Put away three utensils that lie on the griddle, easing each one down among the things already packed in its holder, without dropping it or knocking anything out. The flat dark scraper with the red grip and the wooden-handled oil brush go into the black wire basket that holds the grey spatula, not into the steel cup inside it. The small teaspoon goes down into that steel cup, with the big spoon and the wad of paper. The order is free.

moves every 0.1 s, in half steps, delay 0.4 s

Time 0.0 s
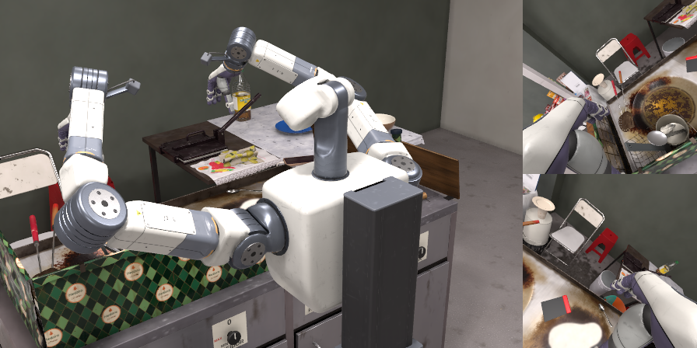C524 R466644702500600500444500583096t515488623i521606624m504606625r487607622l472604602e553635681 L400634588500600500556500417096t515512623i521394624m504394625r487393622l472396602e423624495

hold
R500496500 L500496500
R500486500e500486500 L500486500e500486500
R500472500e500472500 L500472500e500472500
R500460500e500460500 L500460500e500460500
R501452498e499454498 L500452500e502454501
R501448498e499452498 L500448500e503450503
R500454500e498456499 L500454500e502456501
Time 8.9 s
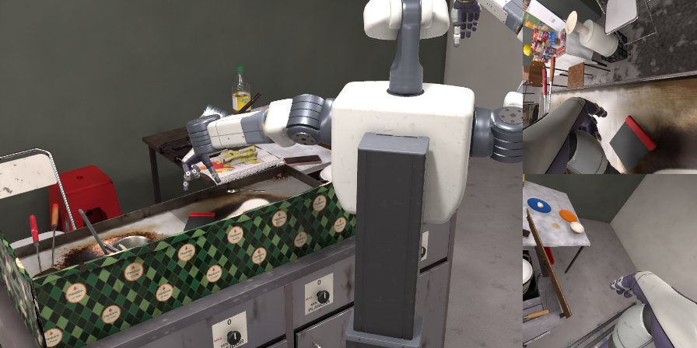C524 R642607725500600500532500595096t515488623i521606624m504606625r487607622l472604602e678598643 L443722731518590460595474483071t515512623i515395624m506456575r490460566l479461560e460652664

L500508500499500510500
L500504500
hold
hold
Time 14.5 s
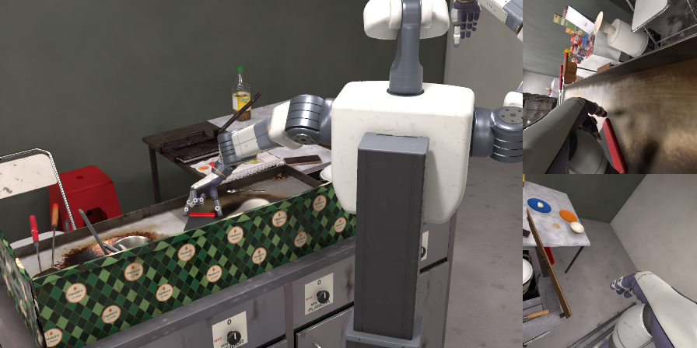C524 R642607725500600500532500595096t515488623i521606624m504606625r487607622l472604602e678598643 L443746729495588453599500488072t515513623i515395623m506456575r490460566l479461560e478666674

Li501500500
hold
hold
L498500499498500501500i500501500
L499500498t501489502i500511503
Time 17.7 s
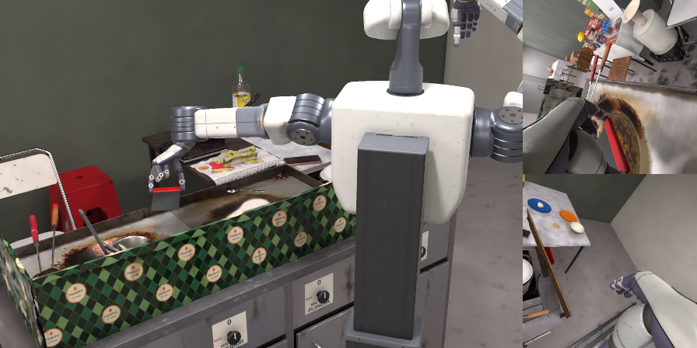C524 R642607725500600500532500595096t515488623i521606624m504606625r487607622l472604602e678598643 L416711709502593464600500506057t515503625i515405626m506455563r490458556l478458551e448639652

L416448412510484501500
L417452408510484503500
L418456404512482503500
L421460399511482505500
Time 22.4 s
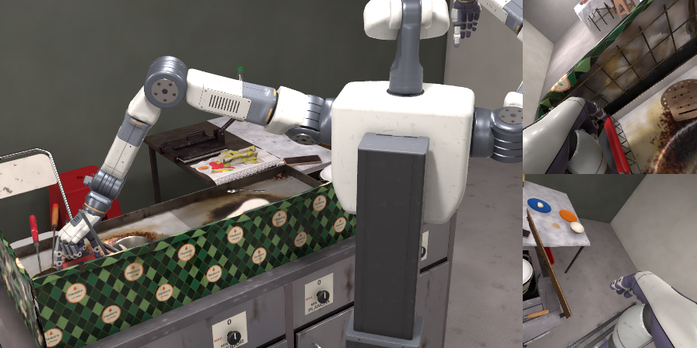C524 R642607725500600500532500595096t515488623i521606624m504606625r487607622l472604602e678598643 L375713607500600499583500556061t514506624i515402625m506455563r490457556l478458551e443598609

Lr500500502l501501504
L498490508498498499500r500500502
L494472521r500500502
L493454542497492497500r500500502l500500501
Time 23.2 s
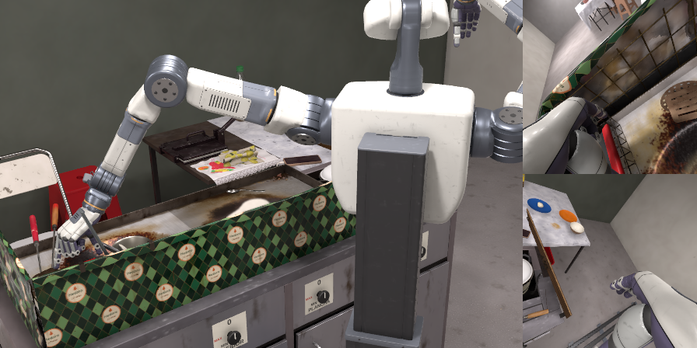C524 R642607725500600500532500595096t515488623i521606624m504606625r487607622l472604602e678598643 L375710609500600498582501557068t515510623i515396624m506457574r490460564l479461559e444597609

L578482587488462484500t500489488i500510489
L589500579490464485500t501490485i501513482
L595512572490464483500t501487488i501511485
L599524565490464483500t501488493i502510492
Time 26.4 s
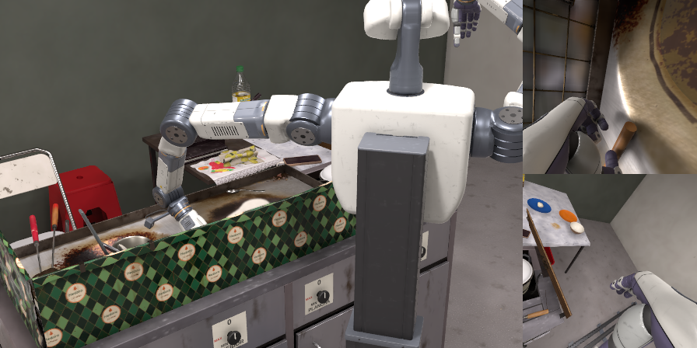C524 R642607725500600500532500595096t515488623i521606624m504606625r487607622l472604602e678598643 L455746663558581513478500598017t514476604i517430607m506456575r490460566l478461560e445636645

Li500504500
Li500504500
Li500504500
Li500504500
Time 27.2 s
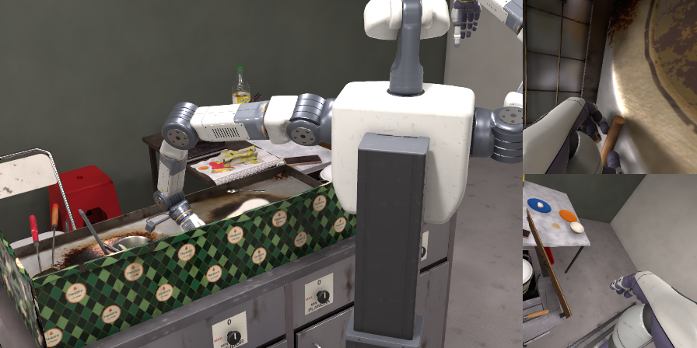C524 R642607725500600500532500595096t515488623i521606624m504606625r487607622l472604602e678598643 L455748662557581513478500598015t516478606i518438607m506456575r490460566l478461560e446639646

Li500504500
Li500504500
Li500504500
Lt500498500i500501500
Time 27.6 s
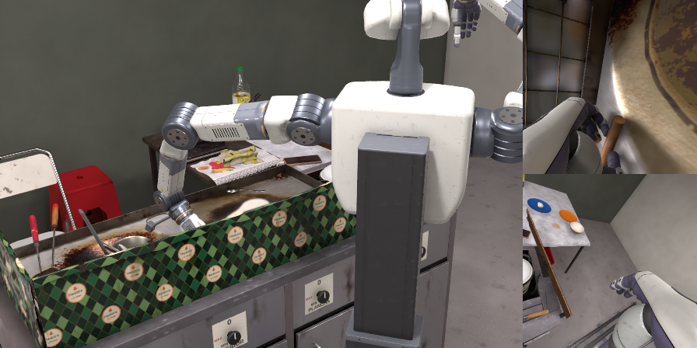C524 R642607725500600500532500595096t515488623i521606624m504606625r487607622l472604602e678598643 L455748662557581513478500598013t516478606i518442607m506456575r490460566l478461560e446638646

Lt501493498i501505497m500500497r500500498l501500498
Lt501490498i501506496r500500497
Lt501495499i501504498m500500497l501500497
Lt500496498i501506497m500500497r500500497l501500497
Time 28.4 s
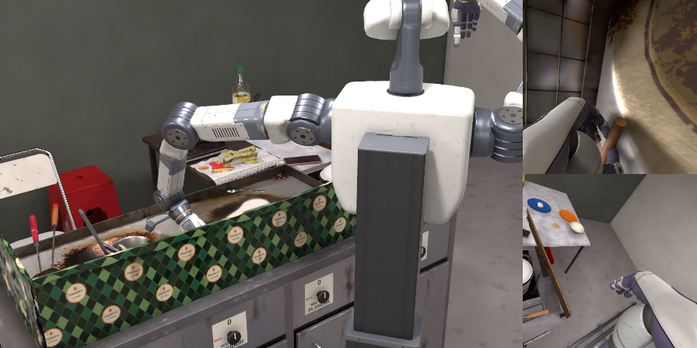C524 R642607725500600500532500595096t515488623i521606624m504606625r487607622l472604602e678598643 L455748663557581513478500598006t517473607i519446608m507456572r490460564l479461558e446638646

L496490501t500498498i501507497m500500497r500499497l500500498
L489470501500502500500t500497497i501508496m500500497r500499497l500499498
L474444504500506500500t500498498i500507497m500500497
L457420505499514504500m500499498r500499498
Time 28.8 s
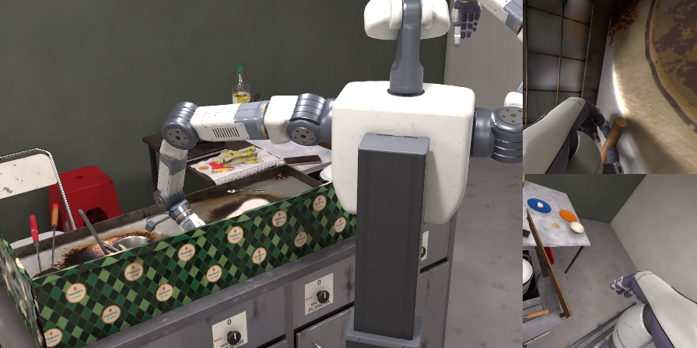C524 R642607725500600500532500595096t515488623i521606624m504606625r487607622l472604602e678598643 L455748662557581513478500598006t517472607i519446608m507456568r490460561l479461555e446638646

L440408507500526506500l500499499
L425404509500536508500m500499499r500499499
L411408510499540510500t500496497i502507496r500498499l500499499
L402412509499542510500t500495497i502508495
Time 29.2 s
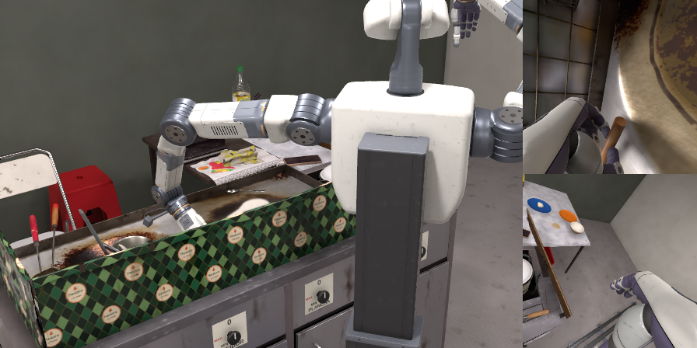C524 R642607725500600500532500595096t515488623i521606624m504606625r487607622l472604602e678598643 L453742663557581512480500598006t517473607i519446608m507456564r490459557l479460552e444634645

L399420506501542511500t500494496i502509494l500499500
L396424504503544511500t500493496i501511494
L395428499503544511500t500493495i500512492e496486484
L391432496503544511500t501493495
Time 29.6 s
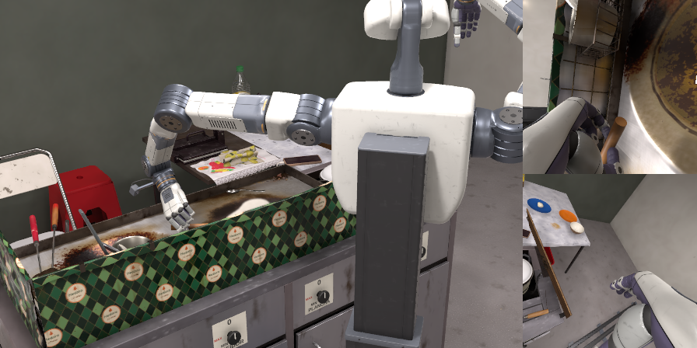C524 R642607725500600500532500595096t515488623i521606624m504606625r487607622l472604602e678598643 L437723664554584499503500600007t517473607i519446608m507455563r490458556l478459551e443624640

L389438489505542512500
L389444483505544512500
L388448477506544510500
L387454466508544510500
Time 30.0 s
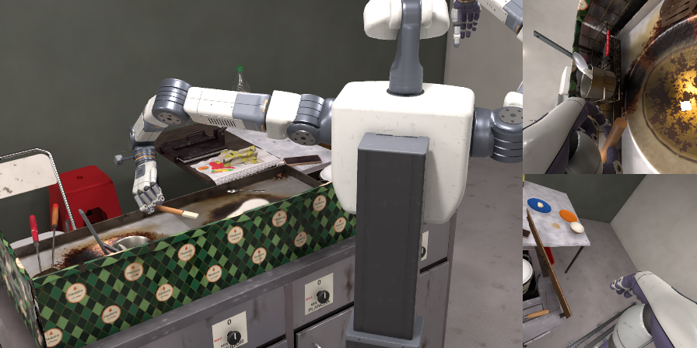C524 R642607725500600500532500595096t515488623i521606624m504606625r487607622l472604602e678598643 L415706664544588485534499594006t517471608i519445609m507455563r490457556l478458551e442620637

L393466449508544508500
L400480430510546509500
L419500415510546509500
L445518401510544509500
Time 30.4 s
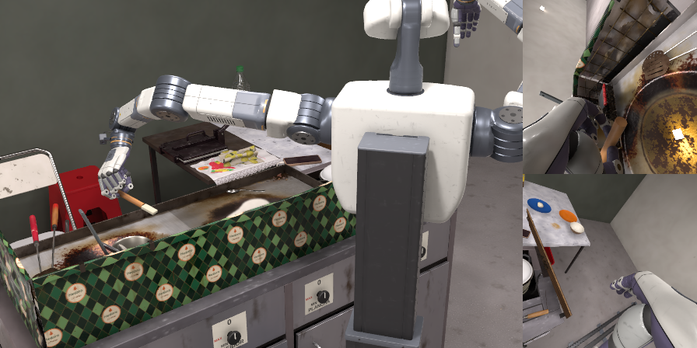C524 R642607725500600500532500595096t515488623i521606624m504606625r487607622l472604602e678598643 L392694661532592476561500580005t517470608i520445609m507455563r490457556l478458551e441616634

L474534396511540507500
L499542402509536504500
L513540421508528502500
L516534440506520502500
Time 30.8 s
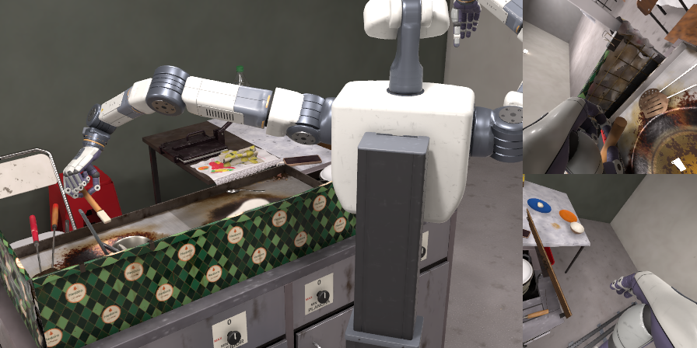C524 R642607725500600500532500595096t515488623i521606624m504606625r487607622l472604602e678598643 L371689648519595474582499557005t517470608i520445609m507455563r490457556l478458551e441608626

L515524460504512501500
L510514478502506501500t500497496i500510494
L505506489t500500497i500507496
hold
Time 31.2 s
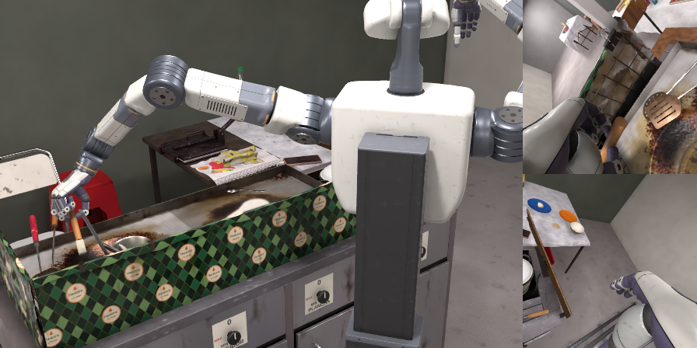C524 R642607725500600500532500595096t515488623i521606624m504606625r487607622l472604602e678598643 L368697628509597477594499534005t517470608i520445609m507455563r490457556l478458551e443599612

hold
L500500500i501507496
hold
L501502498
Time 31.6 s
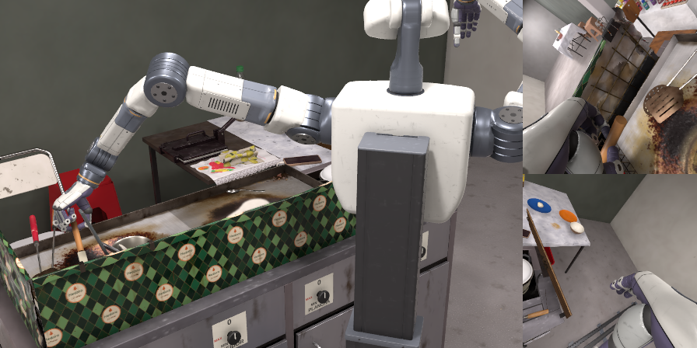C524 R642607725500600500532500595096t515488623i521606624m504606625r487607622l472604602e678598643 L370701622507597478596499528006t518471608i519445609m507455563r490457556l478458551e444597609

L501510490501502502500
L503520480503502503500e499506487
L505526472506500502500
L506530469508500502500
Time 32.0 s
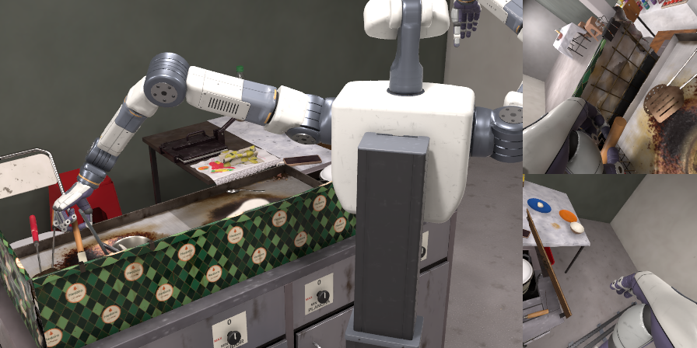C524 R642607725500600500532500595096t515488623i521606624m504606625r487607622l472604602e678598643 L370701622507597478596499528007t517473607i519446608m507455563r490457556l478458551e444597609

L507530467508500502500
L507528473506500502500
L506522479
L506518485
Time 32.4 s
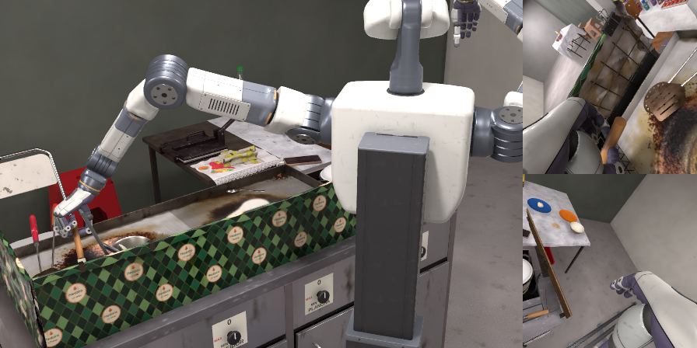C524 R642607725500600500532500595096t515488623i521606624m504606625r487607622l472604602e678598643 L371705619506598480596500527007t518473607i519446608m507455563r490457556l478458551e443598607

L505516487
L505516489
L503512488t498498498
L502508492
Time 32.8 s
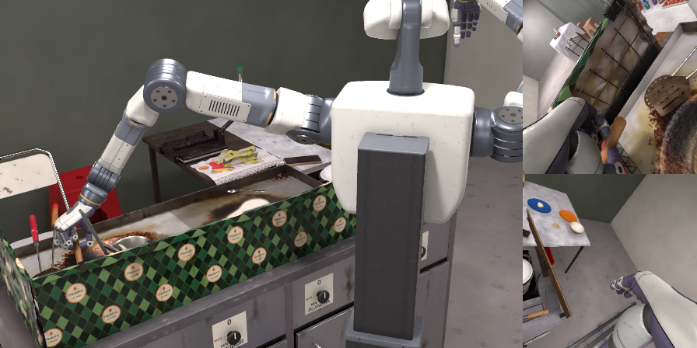C524 R642607725500600500532500595096t515488623i521606624m504606625r487607622l472604602e678598643 L372710613505599484596500527007t518473607i519446608m507455563r490457556l478458551e443600605

hold
hold
hold
Lt500499499i500503498
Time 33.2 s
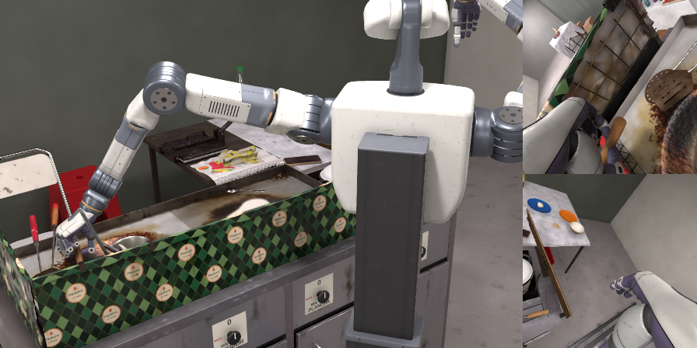C524 R642607725500600500532500595096t515488623i521606624m504606625r487607622l472604602e678598643 L373713610505599484596500527007t517473607i519446608m507455563r490457556l478458551e443601605

Lt501500500i500501500
Lt500502500i500498500
Lt499505501i499496500
Lt499509500i498483499m500501503r500501502l500501501
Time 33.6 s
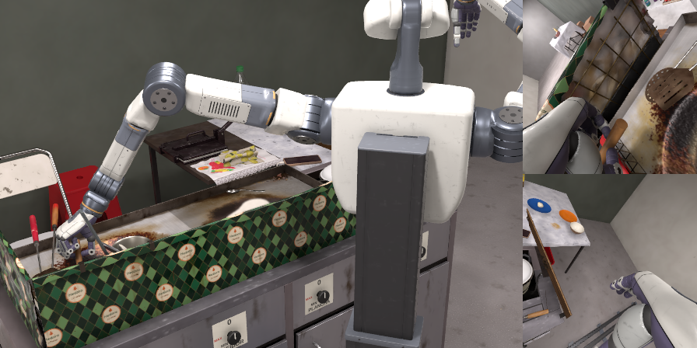C524 R642607725500600500532500595096t515488623i521606624m504606625r487607622l472604602e678598643 L373714610505599484596500527007t516473607i519446608m507455563r490457556l478458551e443601605

Lt499511501i498480499m500501507r500504504l501502505
Lt500505499i498486499m500502507r500501505l500501503
Lt501498499i499495500m500501507r500501503l501501506
L499490504m500500505r499499505l501501504
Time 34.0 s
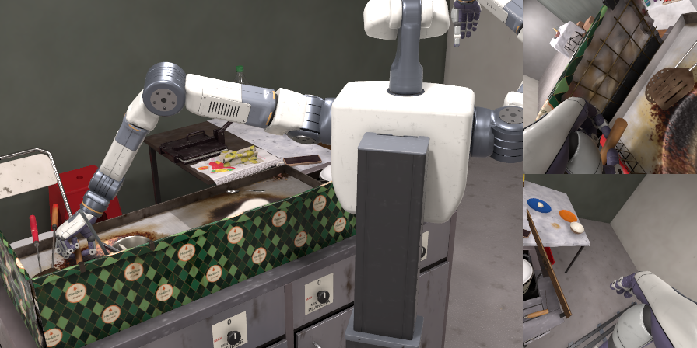C524 R642607725500600500532500595096t515488623i521606624m504606625r487607622l472604602e678598643 L373714610505599484596500527010t516475607i519444608m507455563r490457556l478458551e443601605

L497470510
L498444522499502502500m500499502l500500502
L502422538499508502500r500500502l500500501
L512414557500514500500l500500501
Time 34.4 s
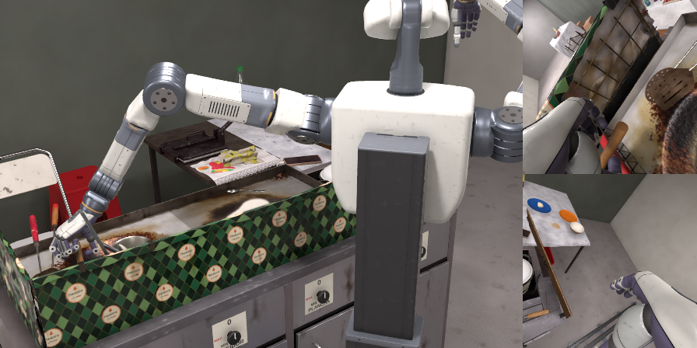C524 R642607725500600500532500595096t515488623i521606624m504606625r487607622l472604602e678598643 L373714610505599484596500527026t515483607i516426607m507457570r490459560l478460555e443601605

L522416574501520498500
L534430583501524498500r500501501
L542448585500526500500
L541470573500522500500
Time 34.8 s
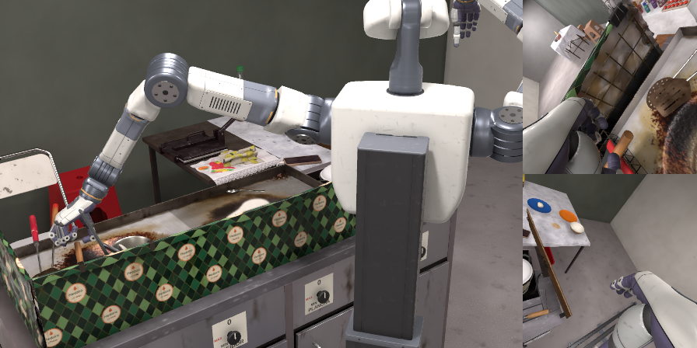C524 R641607725500600500532500595096t515488623i521606624m504606625r487607622l472604602e678598643 L373704615503599484597501525023t516480606i516427608m507456574r490459564l478461559e445594604

L534486552500516500500
L521496528
L508498510
hold
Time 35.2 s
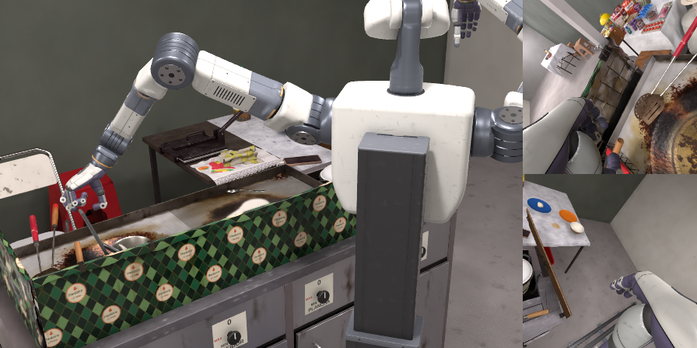C524 R642607725500600500532500595096t515488623i521606624m504606625r487607622l472604602e678598643 L379689631501599483600500509023t516480606i516427608m507456574r490460566l478461559e450584603

hold
L500502500
hold
Lt501502504i499497506
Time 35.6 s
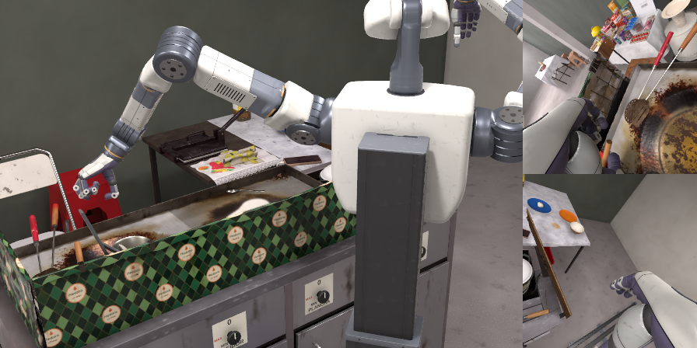C524 R642607725500600500532500595096t515488623i521606624m504606625r487607622l472604602e678598643 L384686638500599483600501502023t516480606i516427608m507456574r490460566l478461559e452582604

Lt502510513i498487514
Lt500521517i498475516
Lt499528512i500473509
Lt499523504
L500500500500502500500t499512500i501493499
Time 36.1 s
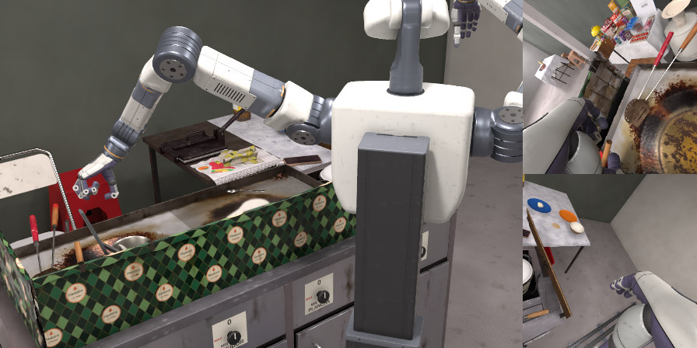C524 R642607725500600500532500595096t515488623i521606624m504606625r487607622l472604602e678598643 L384686638500599483600501502024t516480607i516426609m507456574r490460566l478461559e451582604

Lt499505499
hold
Lt499498501i500502501
L512502516500504500500t499484501i500518502
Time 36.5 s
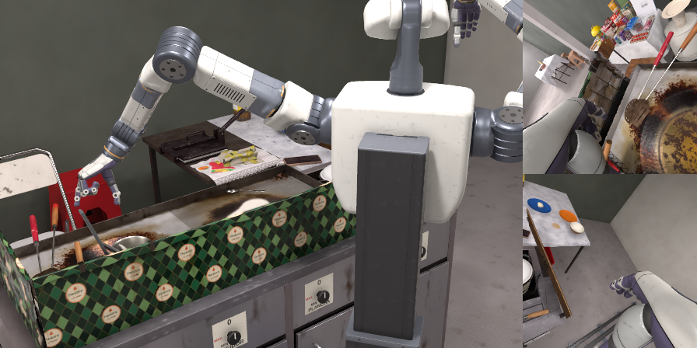C524 R642607725500600500532500595096t515488623i521606624m504606625r487607622l472604602e678598643 L384687638500599483600500502066t516507624i515396624m507456574r490460566l478461559e451582604

L531506541498512499500i500517501
L549512567494520500500t500488500i500513500
L564516587492526500500t501495500i500510499
L573518598491530502500t501499499i500513500
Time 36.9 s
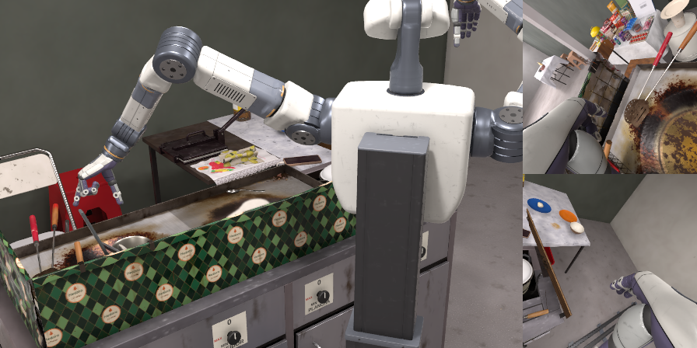C524 R642607725500600500532500595096t515488623i521606624m504606625r487607622l472604602e678598643 L384687638500599483600501501070t515511623i515396624m507456574r490460566l478461559e452582604

L575518600491532502500t500499498i500513500
L575520600491532502500t500492499i500512500
L575522598491532502500t500490499i500511500
L577522601491532502500t500489500i500504500
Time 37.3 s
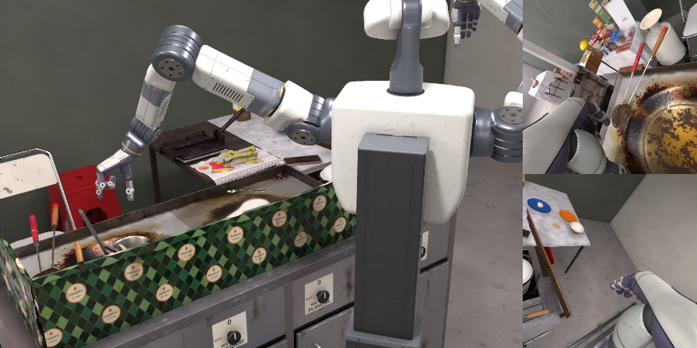C524 R642607725500600500532500595096t515488623i521606624m504606625r487607622l472604602e678598643 L395689653497598479599500486044t515495626i515416625m507456574r490460566l478461559e451582608

L575522598491532504500t500489500i500504500
L575524598491532504500t500489500i500502500
L575524598493530504500t500489500
L575524598493532504500t500498499i500505499
